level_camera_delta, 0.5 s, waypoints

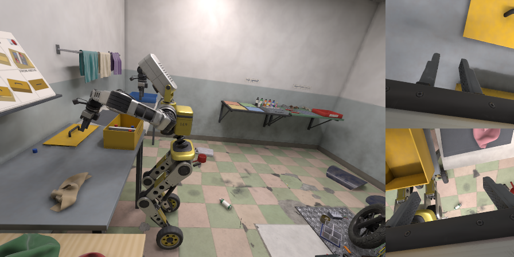R -380 319 1438, 0 100 0, -13 0 99, 110. L -564 427 935, -39 92 -4, -9 0 100, 35. Base. Camera 1400, 5 35 94, 99 -13 0

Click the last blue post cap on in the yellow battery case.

R500500500 L331578443498499525500
